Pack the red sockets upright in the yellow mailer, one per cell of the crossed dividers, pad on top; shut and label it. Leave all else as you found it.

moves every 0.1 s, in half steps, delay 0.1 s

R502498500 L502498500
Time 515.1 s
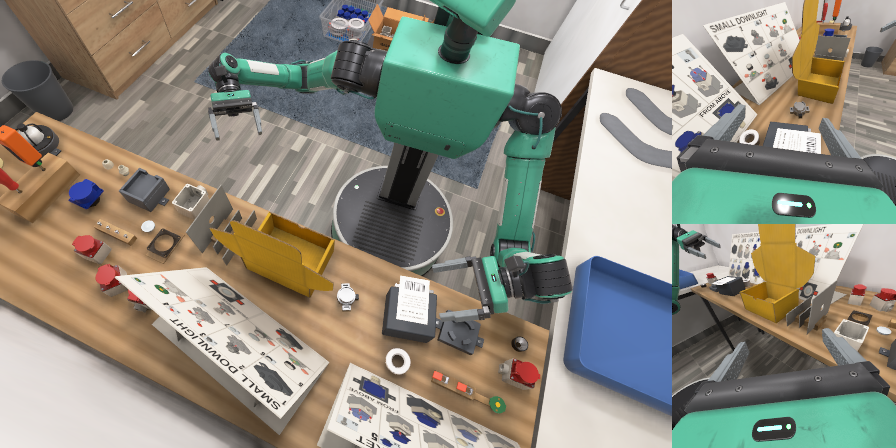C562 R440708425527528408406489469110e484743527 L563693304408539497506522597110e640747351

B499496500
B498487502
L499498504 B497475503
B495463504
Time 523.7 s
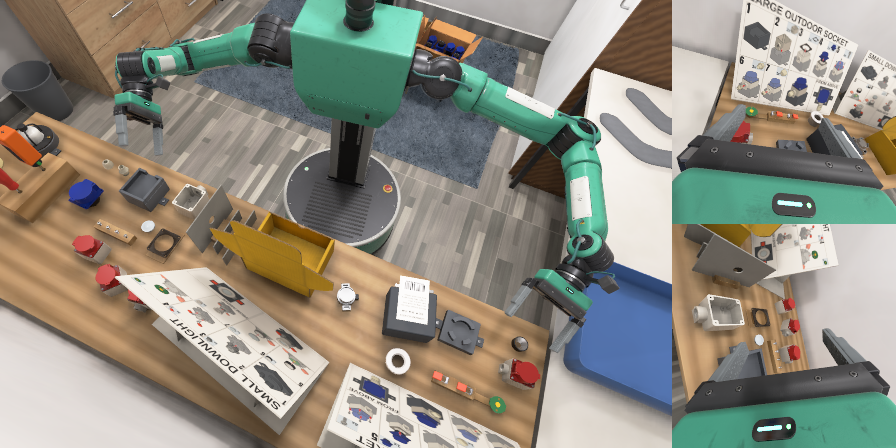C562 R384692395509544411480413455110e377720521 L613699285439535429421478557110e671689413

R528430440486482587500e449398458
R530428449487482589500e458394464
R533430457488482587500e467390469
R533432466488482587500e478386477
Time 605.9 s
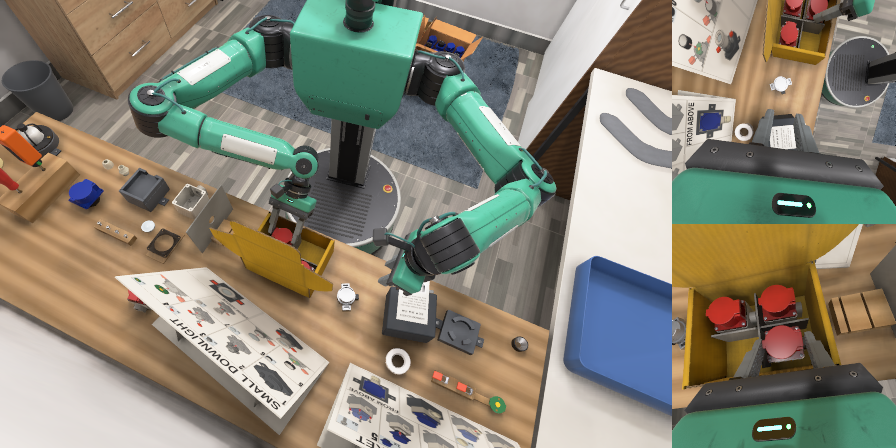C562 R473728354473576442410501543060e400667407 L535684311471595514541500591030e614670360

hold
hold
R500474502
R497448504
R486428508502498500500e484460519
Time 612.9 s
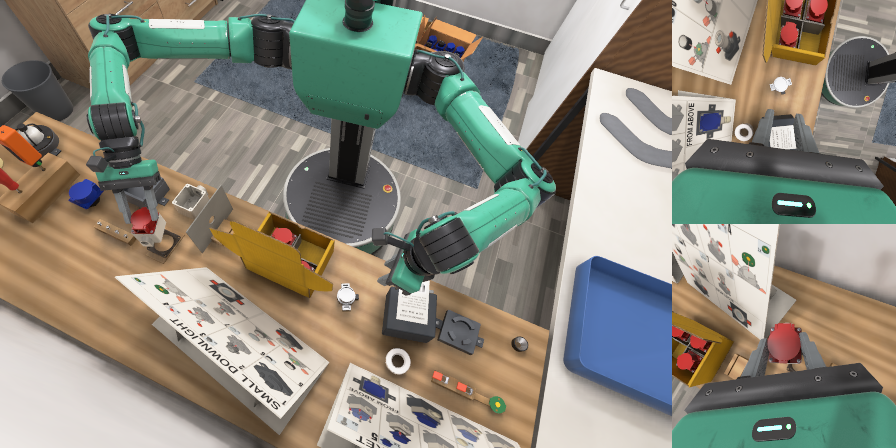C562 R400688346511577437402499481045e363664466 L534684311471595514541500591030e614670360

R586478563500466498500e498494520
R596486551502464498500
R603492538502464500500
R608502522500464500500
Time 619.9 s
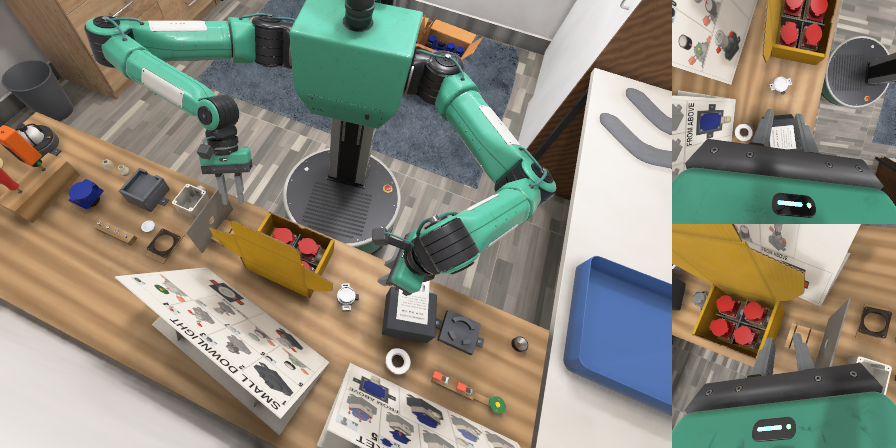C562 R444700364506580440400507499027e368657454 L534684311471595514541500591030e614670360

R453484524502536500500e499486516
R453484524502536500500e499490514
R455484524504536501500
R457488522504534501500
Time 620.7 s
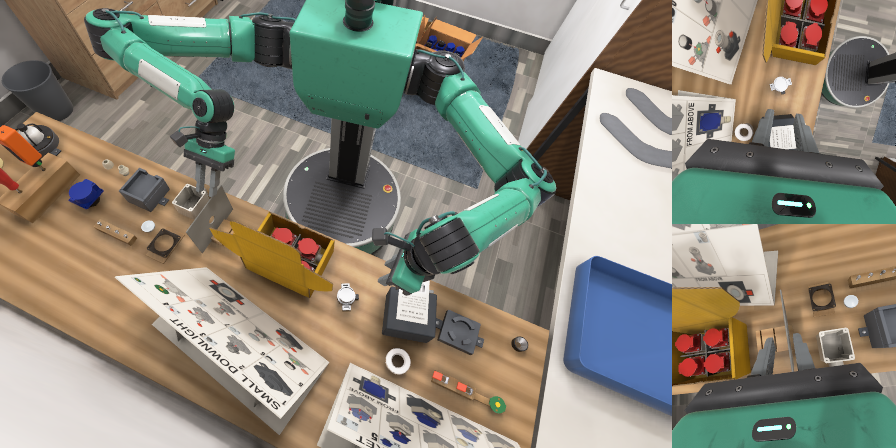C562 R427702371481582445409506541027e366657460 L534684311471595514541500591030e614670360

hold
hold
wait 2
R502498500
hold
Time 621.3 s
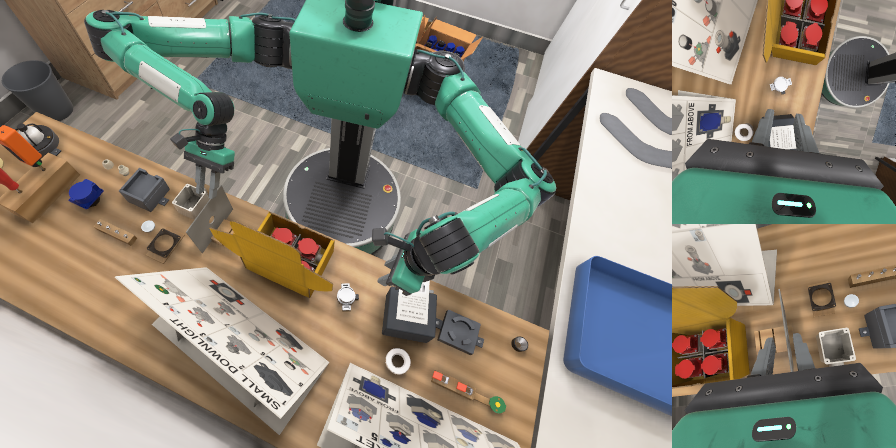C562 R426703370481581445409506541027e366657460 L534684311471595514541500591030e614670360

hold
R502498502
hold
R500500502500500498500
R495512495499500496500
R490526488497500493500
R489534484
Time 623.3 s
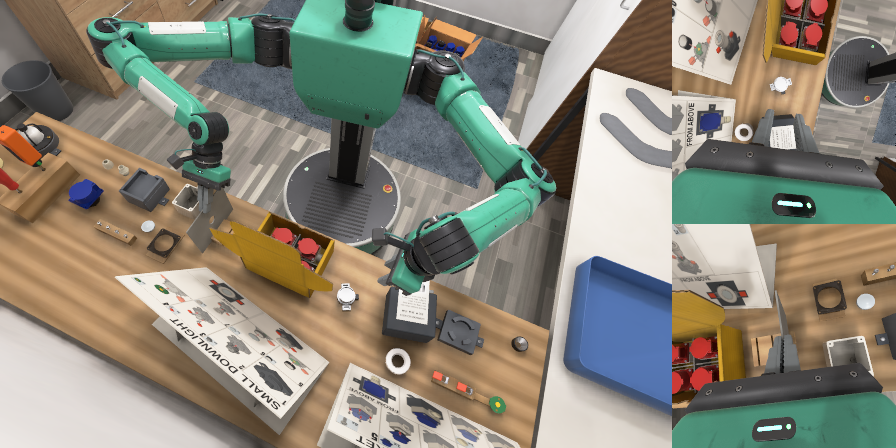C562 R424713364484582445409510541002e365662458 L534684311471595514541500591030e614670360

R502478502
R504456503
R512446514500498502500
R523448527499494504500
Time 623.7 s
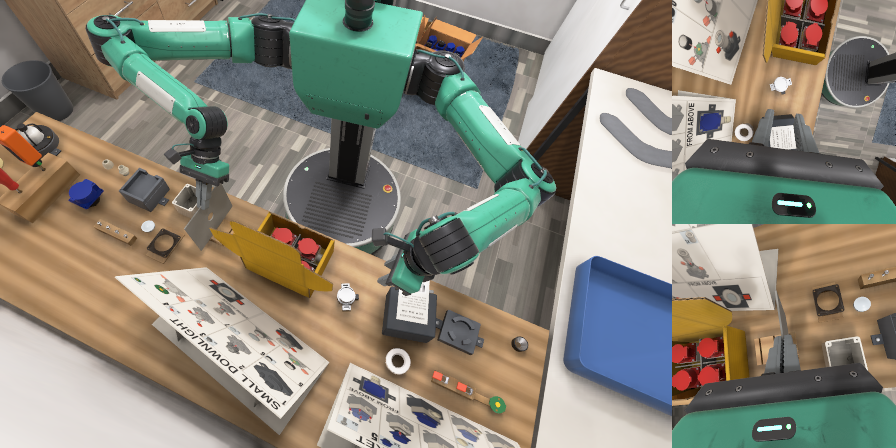C562 R424707365484582444409510541002e365660459 L534684311471595514541500591030e614670360

R545452533496486511500e507472493
R563460532492478519500e514466478
R568464527492474523500
R565466521492474523500
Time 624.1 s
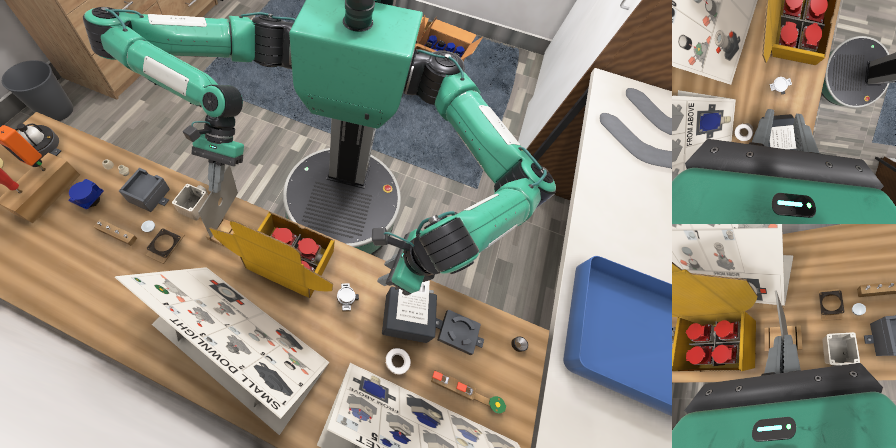C562 R435698372483577439404501529002e367654458 L534684312471595514541500591030e614670360

R561468514492474521500
R557472509492474521500
R557472503492474523500e526466460
R553474500492472523500e529466465
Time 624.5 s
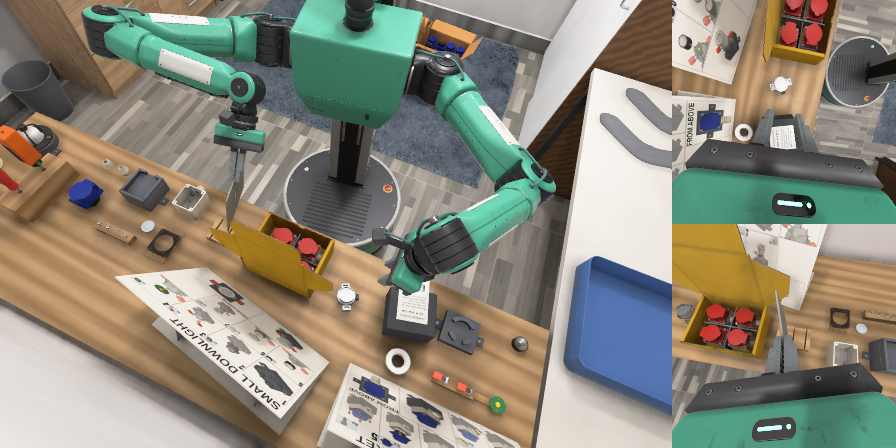C562 R448691374483570431402486510002e372648450 L534684311471595514541500591030e614670360

R550478495492472523500
R546482492492474521500
R545486490492474521500
R543488488492474523500
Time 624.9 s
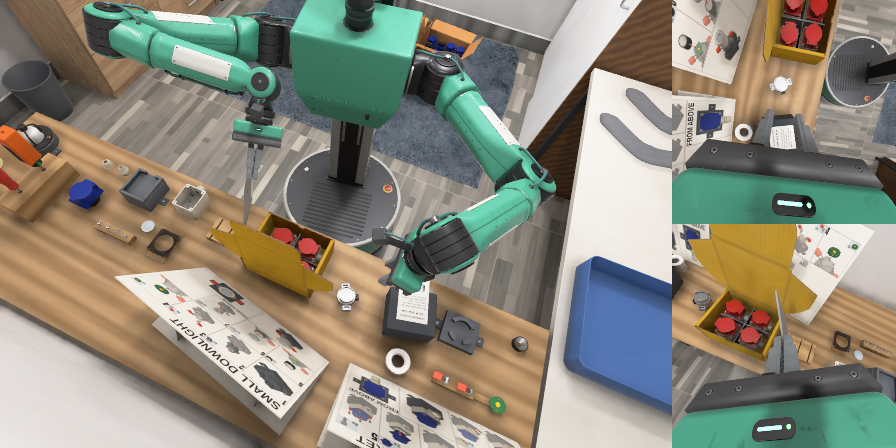C562 R458687373486563424405469492002e378642443 L534684311471595514541500591030e614670360

R541492485492474523500
R539494485492474523500e521488474
R536498484492472521500e520490479
R536502482492472521500
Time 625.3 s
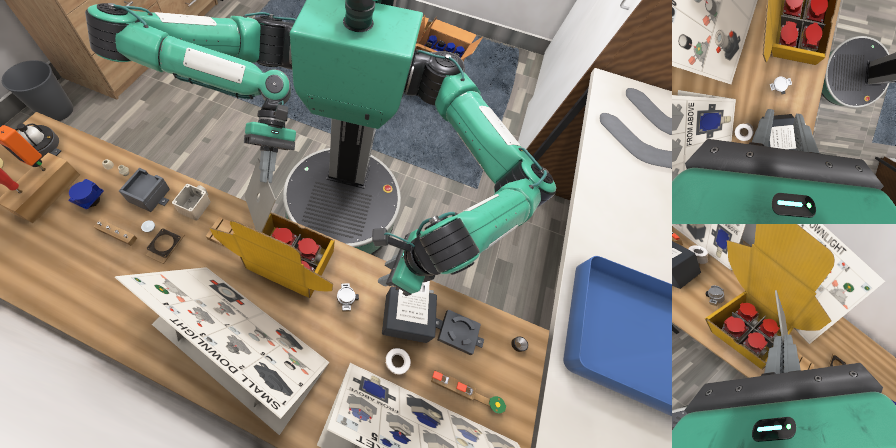C562 R467686369491556418416452476002e383638436 L534684311471595514541500591030e614670360

R532504482492474523500
R530508479492474523500
R528512479492472521500
R526514479492474521500
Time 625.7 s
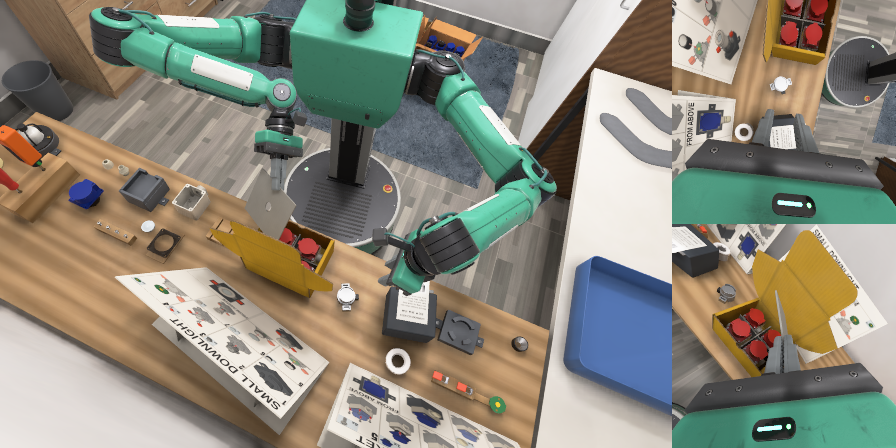C562 R474687364500550413431437464002e387637431 L534684311471595514541500591030e614670360

R523516478490474522500e507506487
R521518475492472523500
R517520473492472523500
R516522470492474523500
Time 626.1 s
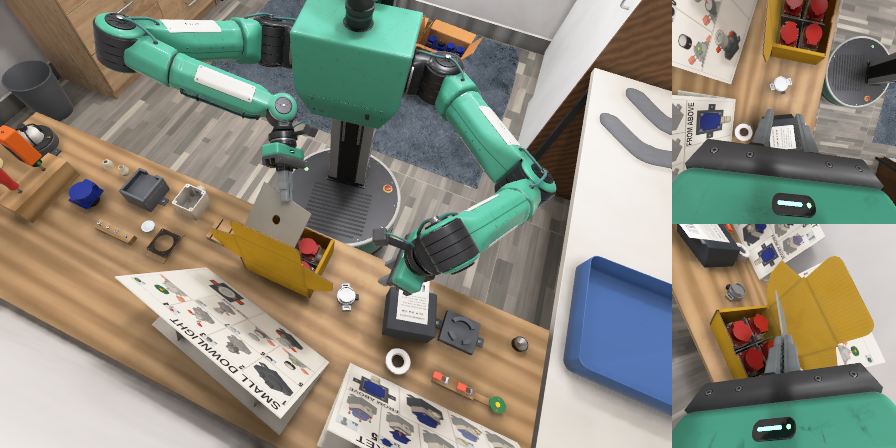C562 R479691359510545411452424457002e388639428 L534684311471595514541500591030e614670360

R512526470492474521500
R508528469492474521500
R505534474493480517500e500518490
R501542482496488509500e501522486
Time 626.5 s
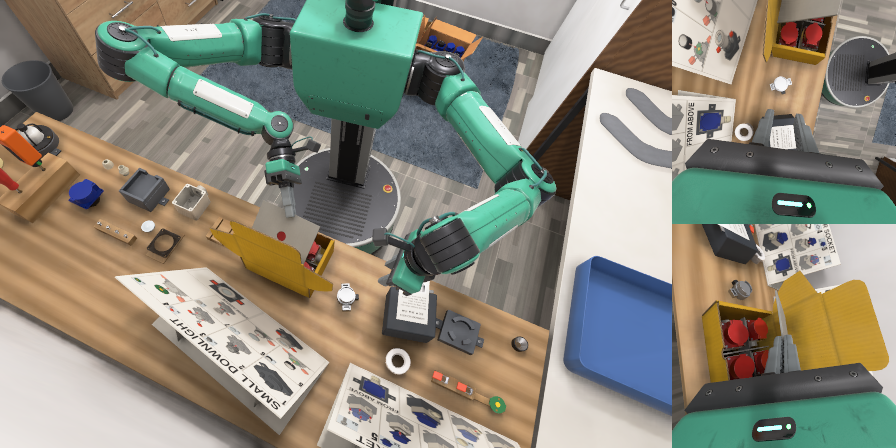C562 R482698351519541411474415455002e388642426 L534684311471595514541500591030e614670360

R501528492499494506500
R500508500500498502500
hold
hold
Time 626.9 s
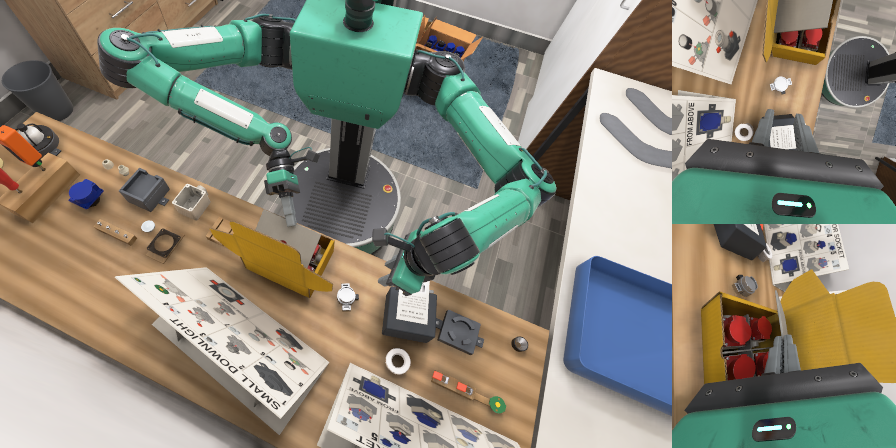C562 R482703349522541412479414454002e389645424 L534684311471595514541500591030e614670360

hold
hold
R500514502
R500530502498498500500
R500534502
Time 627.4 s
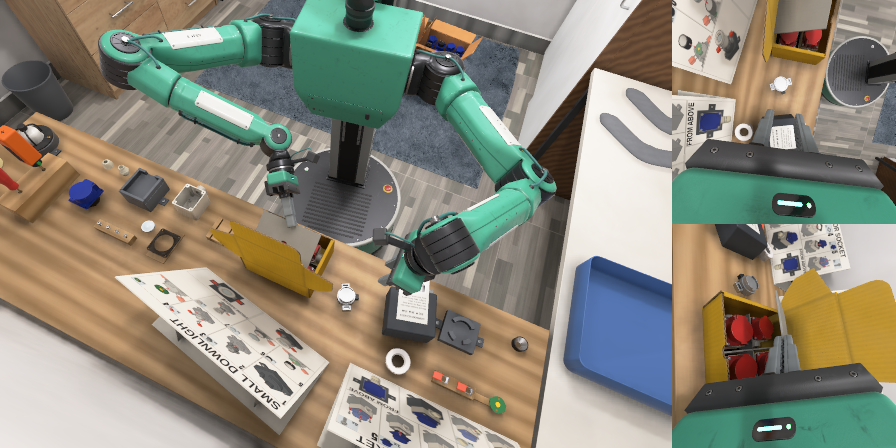C562 R482705349522541411479414455002e388646424 L535684311471595514541500591030e614670360

R499528504e483566495
R501522504e471594501
R500518502500500500512e477594504
Re487556504
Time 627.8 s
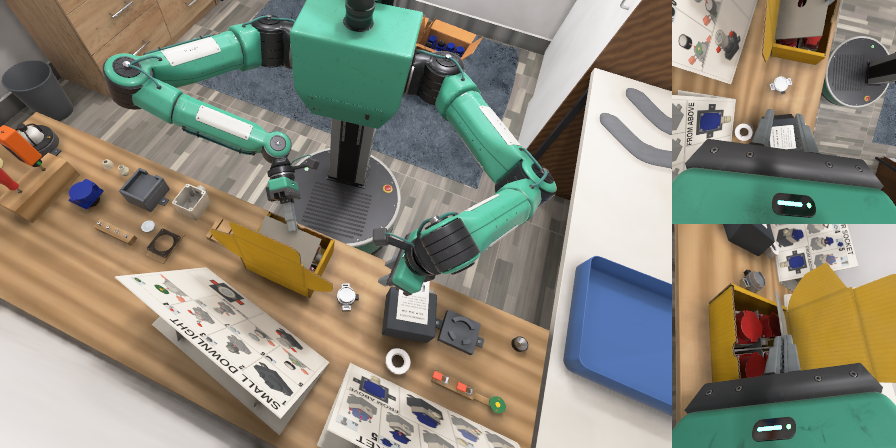C562 R482711350522541412479413455002e385660423 L534684311471595514541500591030e614670360

R500500502
hold
R501502504
R502512509507500497500
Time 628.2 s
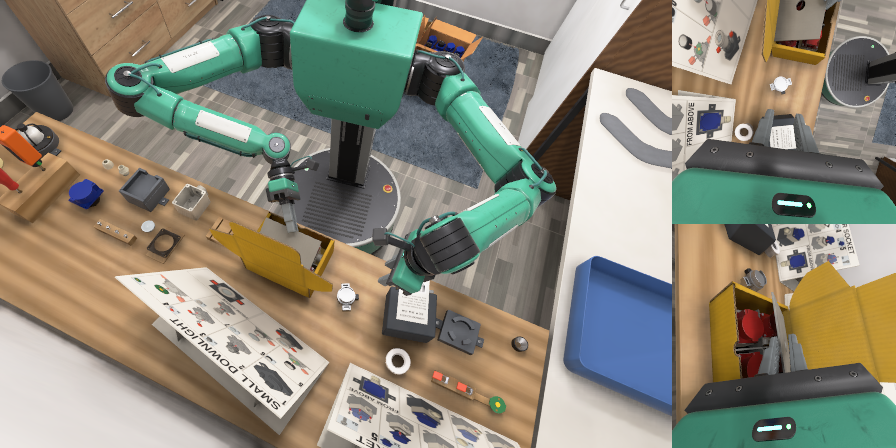C562 R482712350522541411479413455014e383667423 L534684311471595514541500591030e614670360

R507520516513500494500 L494498501
R510522522514500492500 L466498498
R510520524514500492500 L434500494500502500497
R507510528514500492500 L416502492
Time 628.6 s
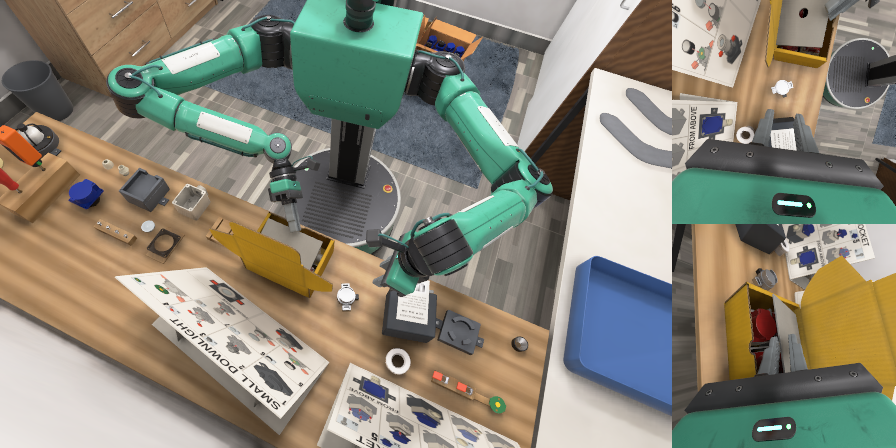C562 R484716353524547415475419448014e383668423 L530684311471595514542499591030e611670359

R506498534511500494500 L416506494
R498484540507500497500e491480515 L419512499
R492476543 L427516500
R492482529 L455510502
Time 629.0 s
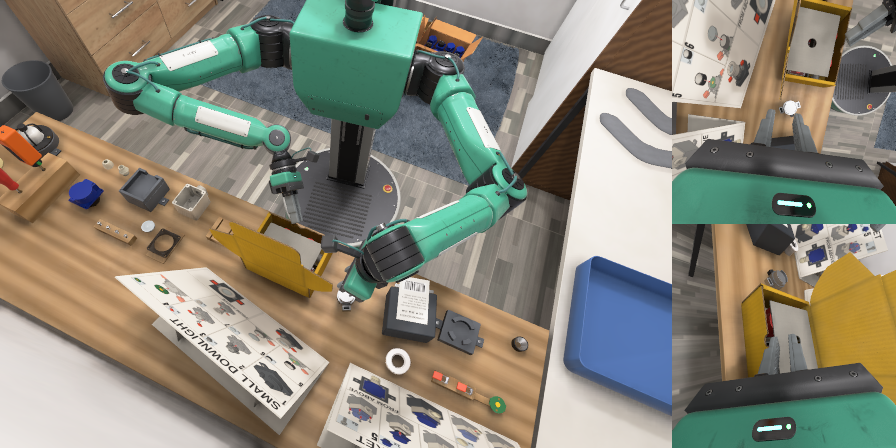C562 R484715360526552419473423442014e382667425 L511686309471595514542499591027e596669355

hold
hold
hold
hold
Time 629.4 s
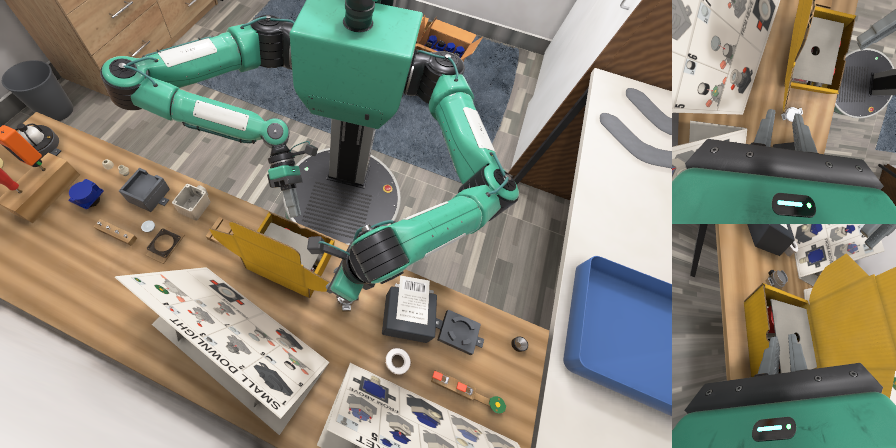C562 R483714363526552419473423442014e381665427 L508687309471595514542499591027e591669355

Re493526503
Re491550504
Re491560506
Re493560507 Le492504499
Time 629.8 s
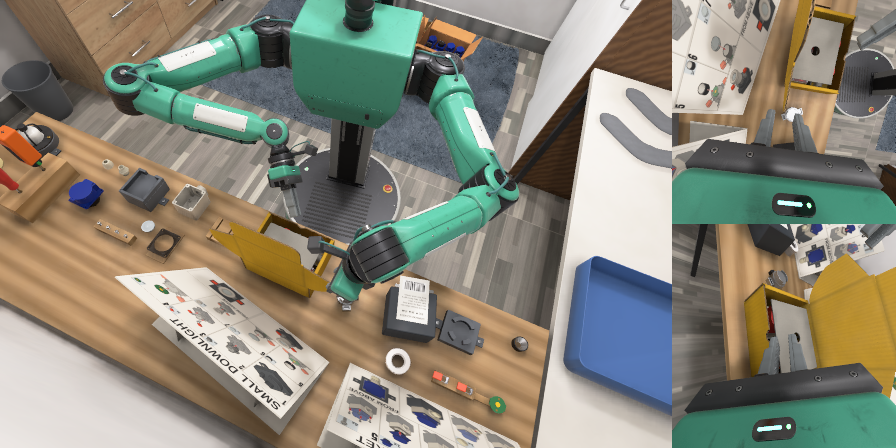C562 R483714363526552419473423442014e380670427 L508687309471595514542499591027e591669355

Re495562507
Re499556506
hold
hold
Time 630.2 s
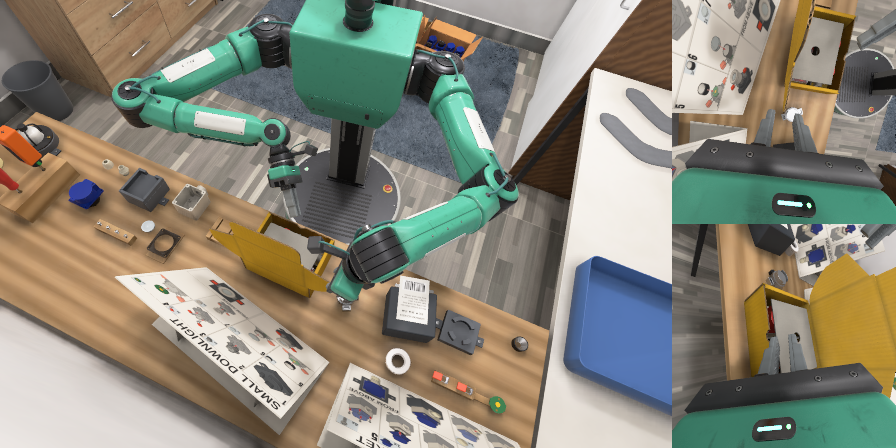C562 R483714363526552419473423442014e379683429 L508687309471595514542499591027e591669355

hold
R498464479513498494500 L495528507500502500497
R496426456525498488496 L488556512502502500500
R496408448529500487500 L488560512
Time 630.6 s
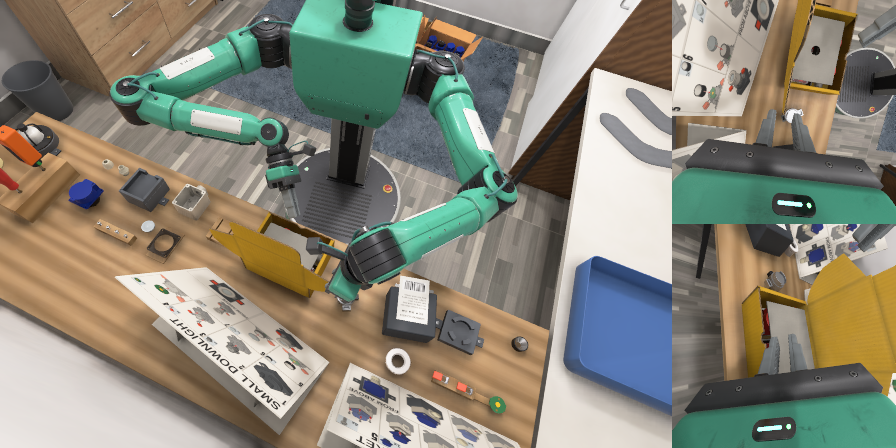C562 R482709359528557422471428437014e379681429 L506692310471595514543499590024e592671355

R495408452529500487500 L490546510500500500476
R494406456527500487500 L495524507
R492406458527500487497 L499506504
R490408455527500487500
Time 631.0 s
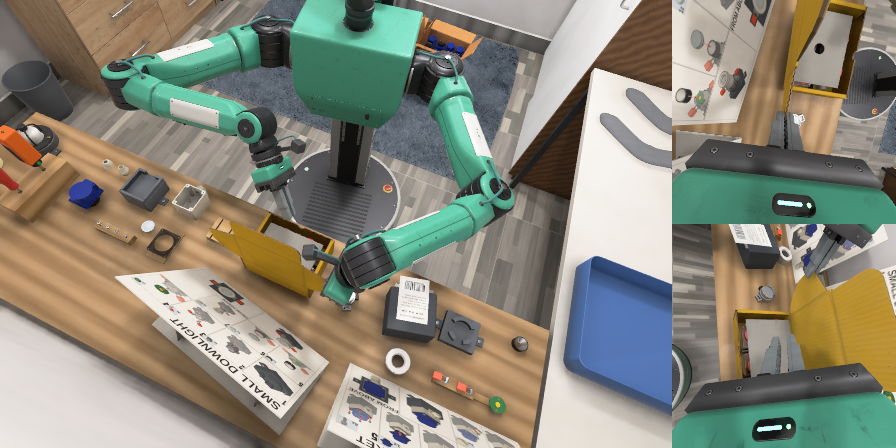C562 R481689348534569436465446423005e381666427 L505699311471595515543499590002e592676355

R489408453525498486495
R487412449527498485500
R486416446529500485500
R485428440531500486500
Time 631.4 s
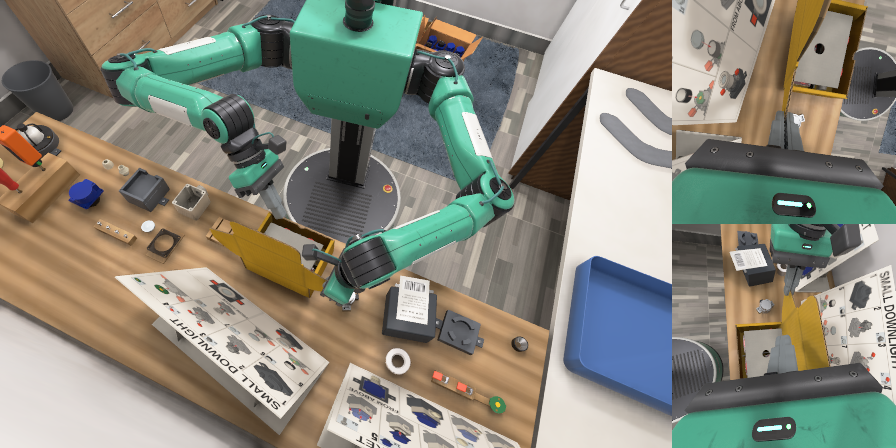C562 R478669337542577452461468414000e387658421 L505699311471595515543499590002e592676355

R484444434531500486500
R483476428532500484500
R485504430529500485500
R490512455518502491500
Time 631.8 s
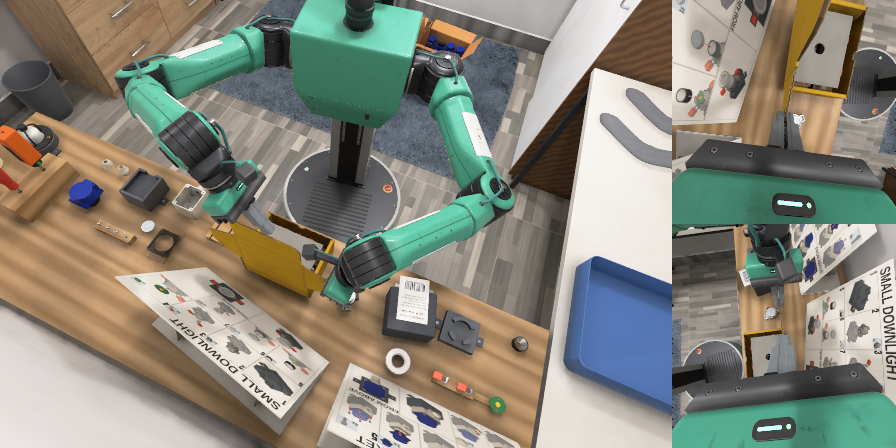C562 R475660322552581472460494409000e399654411 L505699311471595514543499590002e592676355

R497506485
hold
hold
R503534505
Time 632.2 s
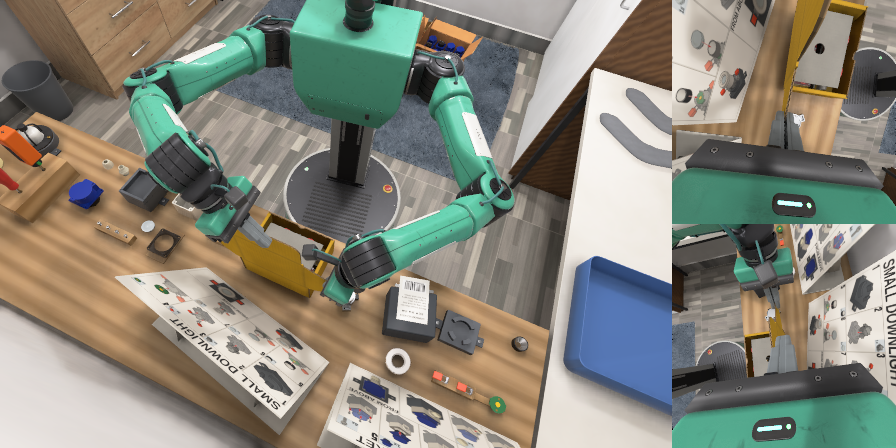C562 R474661318554581476459500409000e404655406 L505699311471595514543499590002e592676355

R506564511500502500500
R511554527e475522514
R520526545e474510518
R525516552
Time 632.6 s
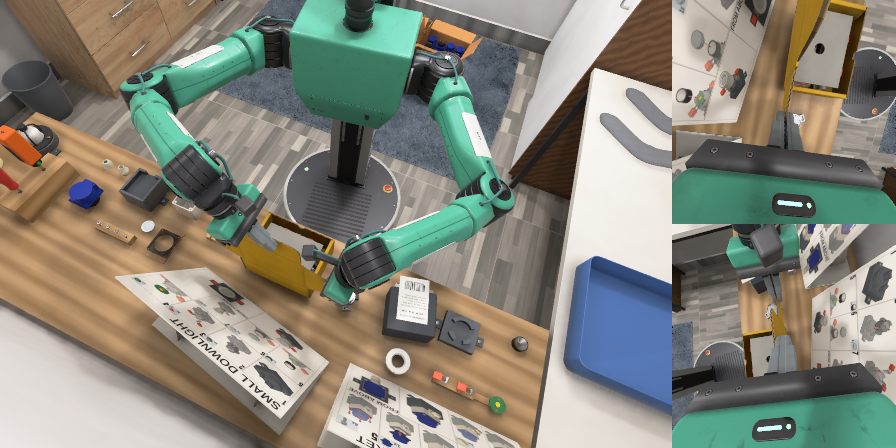C562 R476671322554581475458500409000e400659408 L505699311471595515543499590002e592676355

R523526549
R520540543
R518550536
R514554531
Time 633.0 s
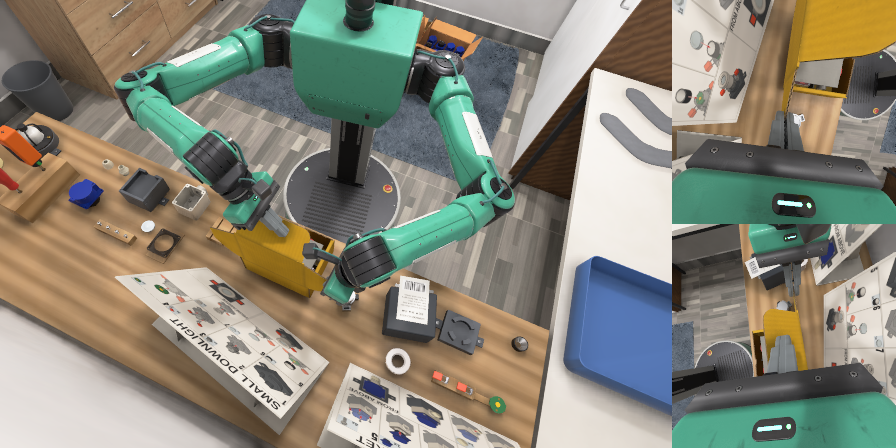C562 R481677332554580475458500409000e395662412 L505699311471595514543500590002e592676355

R513554529
R510554524 L500504502502498500500
R506554513
R499552496
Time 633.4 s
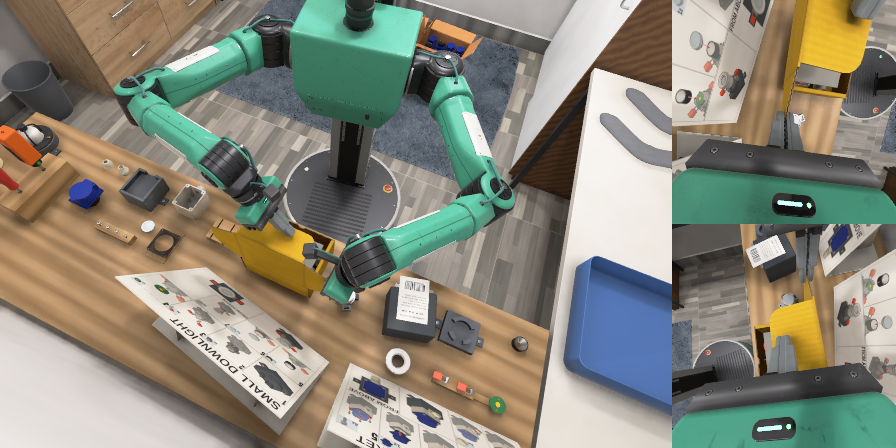C562 R483688337554580475458500409000e391667415 L505699311471595514543500590002e592676355

R494538487
R500500500
R507458518
R504434511
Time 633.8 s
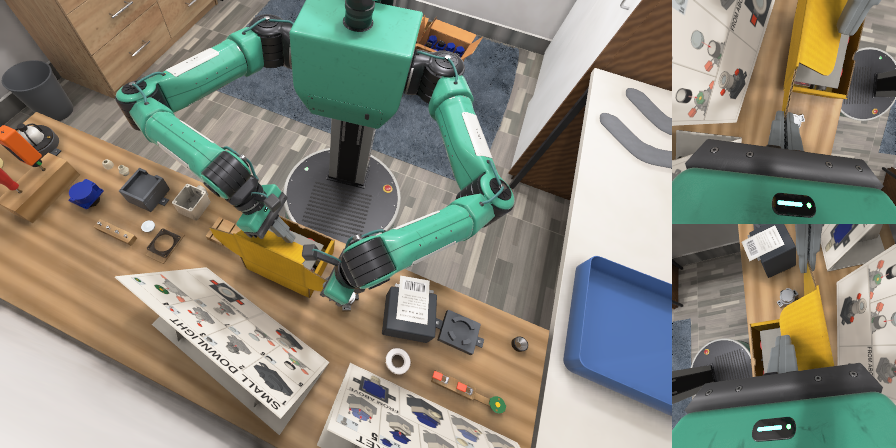C562 R483692336554581476458500409000e391671415 L505699311471595515543499590002e592676355

R497428493
R493428482e518460489
R487434485500500502510
R453462503502500509509
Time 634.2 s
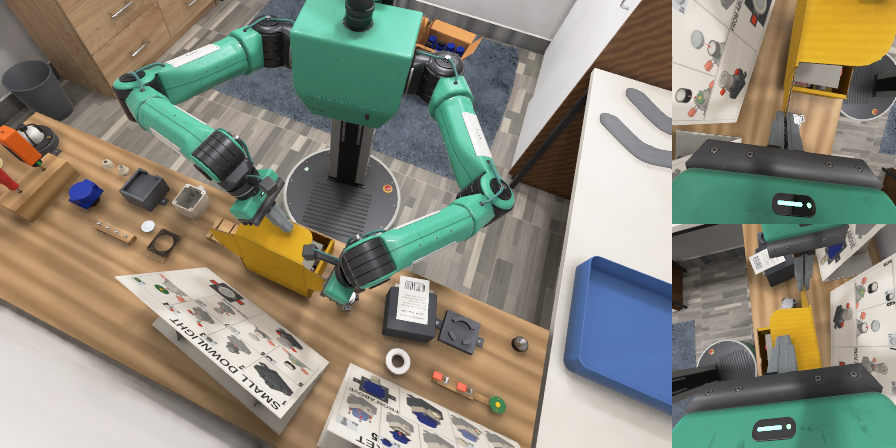C562 R482677335553581476458500409000e393663414 L505699311471595515543499590002e592676355

R417494519506500513512
R397510527507502516500
R397510529509500518513
R399510528509500518500
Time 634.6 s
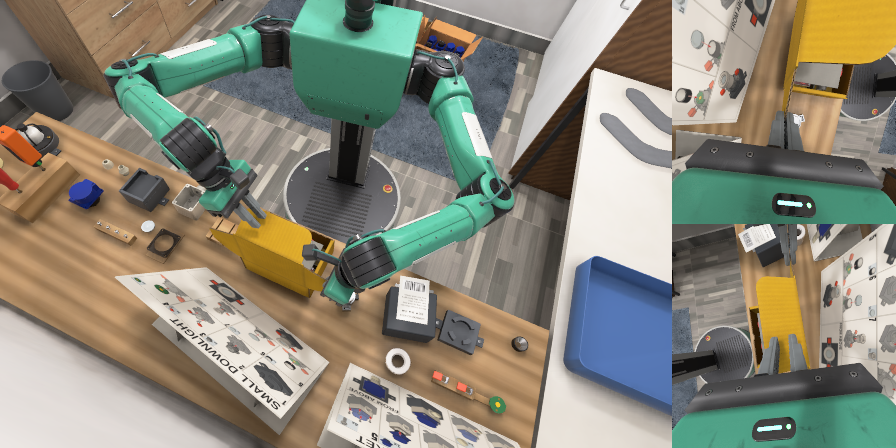C562 R464676339545587479457500409022e388660419 L505699311471595515543499590002e592676355

R399512528509500518508
R399516528509500518500
R408522523509500518500
R437540508506500511500e487508516
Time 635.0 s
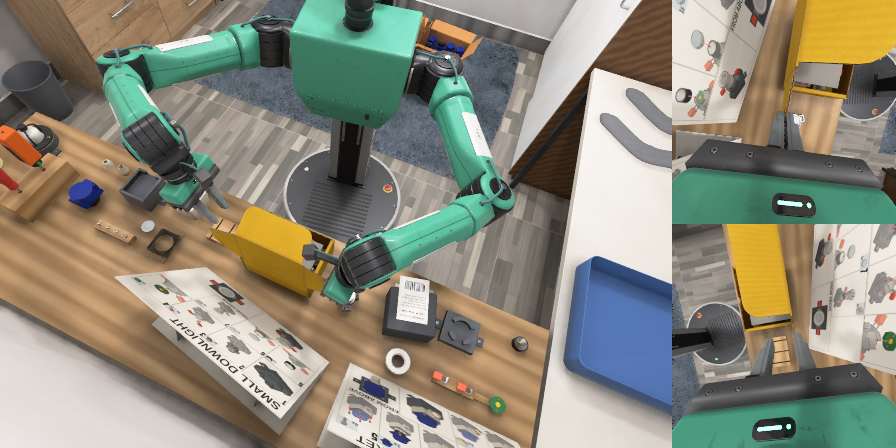C562 R442679344533593484458500409030e381660428 L505699311471595515543499590002e592676355

R468554496
R489538494
R498512500
hold
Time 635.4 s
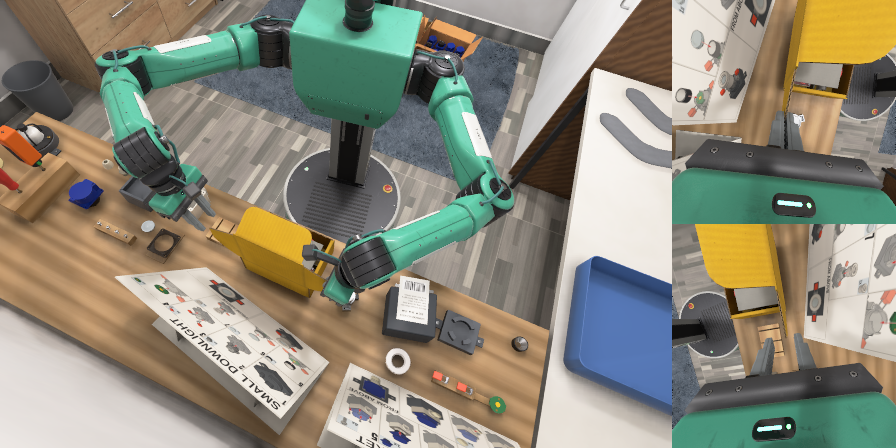C562 R435688343530594486458500409030e378663431 L505699311471595515543499590002e592676355

hold
R509524496500500502495
R516548493500502502494
R516552493
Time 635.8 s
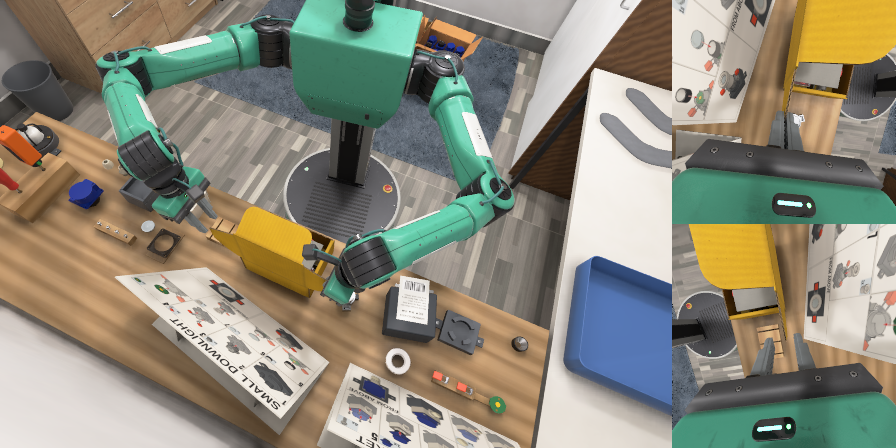C562 R436691343529595486458499409023e379663430 L505699311471595515543499590002e592676355

R511538496498500500500
R508520500
hold
hold
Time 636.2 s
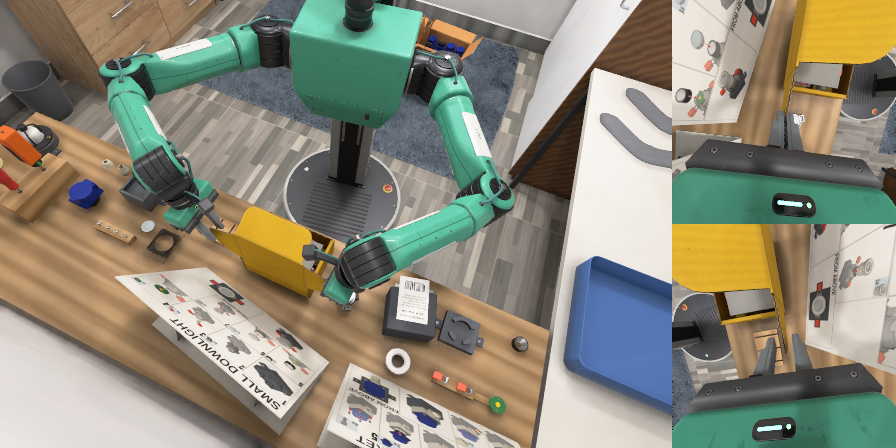C562 R438699342529594485457499410024e379667430 L505699311471595515543499590002e592676355

R500498502500500500476
hold
hold
hold
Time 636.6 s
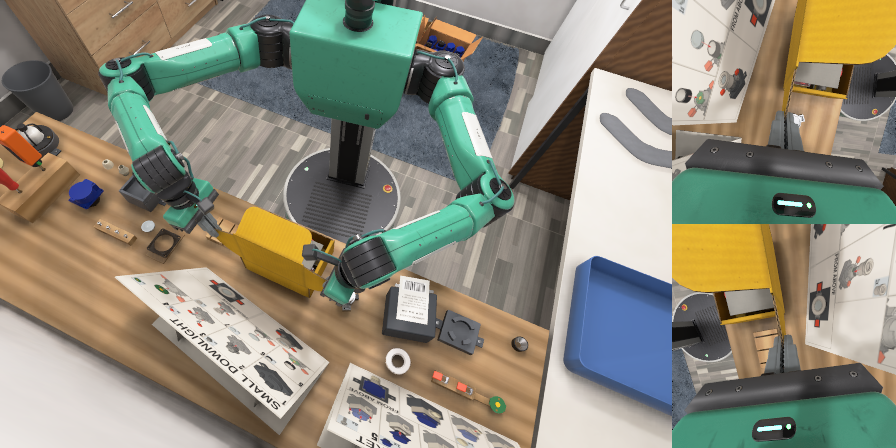C562 R438698342529594485457499410002e379667430 L505699311471595515543499590002e592676355

hold
hold
R507498507500516502500 L502504511502484500500
R510498514500532502500 L504504519502468500500
R513498519498536502500 L506504523500464500500
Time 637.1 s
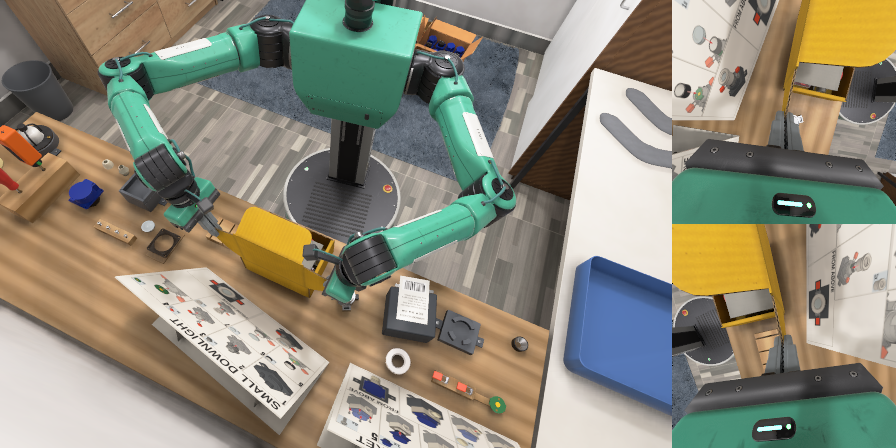C562 R438698343528595483450499414002e378667430 L505699312470595512535499594002e594676355

R515498517500536500500 L504504523500464500500
R515498515500538500500 L502502523502462498500
R516498513500538500500e499486504 L502502523502462498500
R518498514500536500500 L500502522502462500500
